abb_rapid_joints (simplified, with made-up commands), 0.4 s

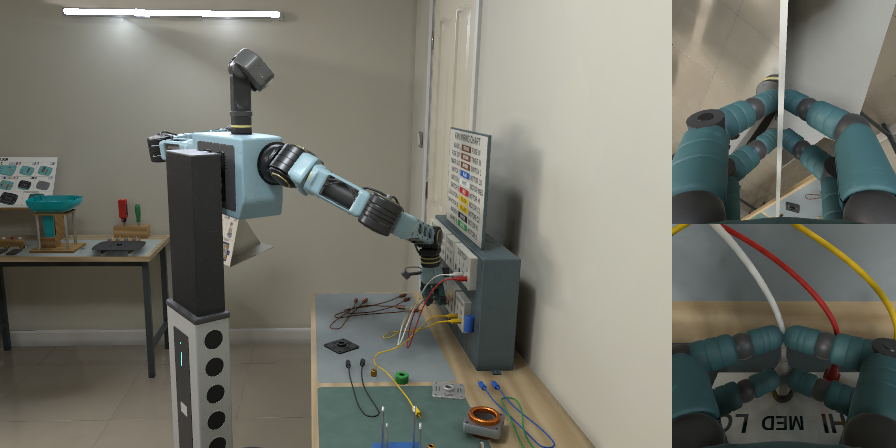R joints 47 57 -69 80 -116 67 149, 494 -376 88, 9 -6 -99, 56 83 0, 0, tips 19 -8 109, 19 8 109, -19 9 109, -19 -11 109. L joints 93 111 -85 113 -87 113 2, 247 519 360, -25 0 -97, 97 0 -25, 0, tips 19 4 129, 19 -9 129, -19 -9 130, -19 3 129. Torso joints 843. Base. Camera -796 -1581 713, 59 78 -21, 80 -60 1
T_ROB_R: MoveAbsJ [46.6,56.7,-69.3,80.4,-115.8,66.7,148.9], v10, fine, tool0;
T_ROB_R: g_MoveTo 0.0;
T_ROB_R: Set_thumb [18.6,-7.6,109.2];
T_ROB_R: Set_index [18.6,7.7,109.0];
T_ROB_R: Set_middle [-18.6,9.2,108.6];
T_ROB_R: Set_ring [-18.6,-10.8,108.6];
T_ROB_L: MoveAbsJ [93.1,110.8,-84.6,113.0,-87.0,112.6,2.3], v10, fine, tool0;
T_ROB_L: g_MoveTo 0.0;
T_ROB_L: Set_thumb [18.7,4.0,129.0];
T_ROB_L: Set_index [18.6,-8.5,129.0];
T_ROB_L: Set_middle [-18.6,-9.4,129.6];
T_ROB_L: Set_ring [-18.6,2.7,129.4];
Set_torso [843.1];
Set_base [0.0,0.0,0.0];

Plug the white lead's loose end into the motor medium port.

T_ROB_R: MoveAbsJ [46.7,56.2,-69.2,79.4,-115.7,66.6,148.4], v10, fine, tool0;
T_ROB_R: Set_thumb [18.6,-2.6,106.2];
T_ROB_R: Set_index [18.6,0.6,103.9];
T_ROB_R: Set_middle [-18.6,3.1,104.6];
T_ROB_R: Set_ring [-18.6,-4.7,104.6];
T_ROB_L: MoveAbsJ [93.1,110.5,-84.5,113.0,-87.0,112.8,2.6], v10, fine, tool0;
T_ROB_L: Set_thumb [19.1,-14.0,118.0];
T_ROB_L: Set_index [17.6,23.5,105.0];
T_ROB_L: Set_middle [-17.6,28.6,96.7];
T_ROB_L: Set_ring [-17.6,-31.3,101.4];
